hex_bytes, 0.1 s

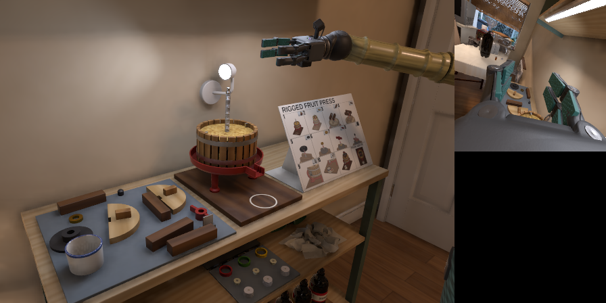R 130 81 937, -89 6 -46, -46 -16 87, 68. Camera 1274, 1 37 93, 100 -3 0

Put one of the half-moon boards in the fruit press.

7C082E8EA82F7E8840657
